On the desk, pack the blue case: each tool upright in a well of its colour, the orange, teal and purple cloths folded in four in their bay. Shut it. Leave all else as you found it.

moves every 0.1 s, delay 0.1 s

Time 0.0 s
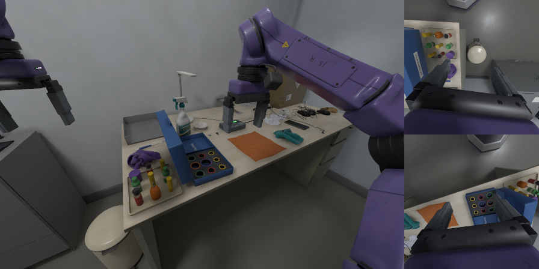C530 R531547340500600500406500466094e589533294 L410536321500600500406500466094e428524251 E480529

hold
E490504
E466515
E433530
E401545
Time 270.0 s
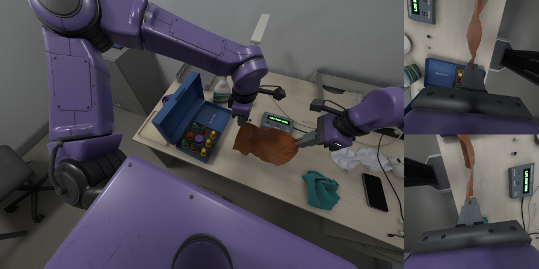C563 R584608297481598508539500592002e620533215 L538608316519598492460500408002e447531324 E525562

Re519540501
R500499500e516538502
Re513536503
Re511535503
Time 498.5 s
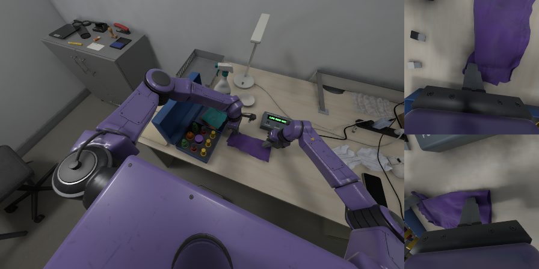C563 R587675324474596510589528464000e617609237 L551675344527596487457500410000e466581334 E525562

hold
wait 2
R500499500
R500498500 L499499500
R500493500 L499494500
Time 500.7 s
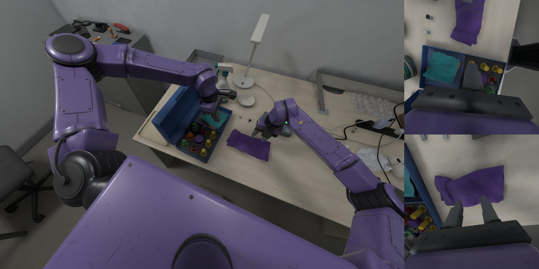C563 R569651325494600502592506460046e615599250 L517631337530595487457501410000e424556331 E525562

R481494504498500495500 L469474493499501499500
R488496503 L480483495
R493498502 L489490497499500500500
hold
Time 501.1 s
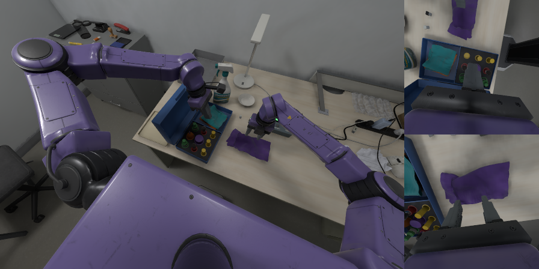C563 R563649326500600500592501460046e611597257 L508623334531594486456501410000e411555325 E525562

R499500500 L498498500
hold
hold
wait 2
R500501500
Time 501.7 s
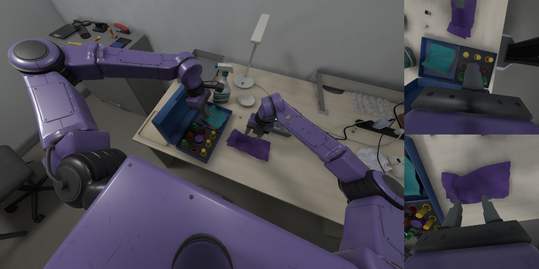C563 R563649326500600500592500460046e611597257 L507622334531594485457500410000e410555324 E525562

R498502502500501499500
R493506505
R486512509499502499500
R478519515499504499500e476512518
R472525520499505498500e468516521
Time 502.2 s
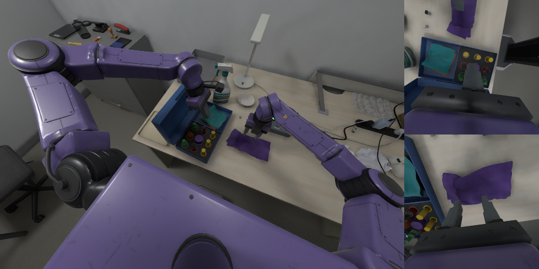C563 R561651328500600500591500459046e609597259 L507622334531594485457500410000e410555324 E525562

R468529522499505498500e463516523
R468531522499505498500
R472531519500504498500
R478531515500503498500
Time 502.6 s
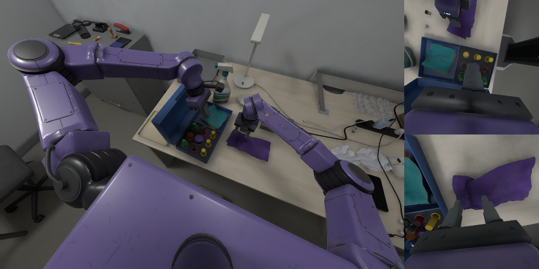C563 R551659334502600498589497454046e598602266 L507622334531594485457500410000e410555324 E525562

R486530509
R491528506
R495525503501501500500
R498522501
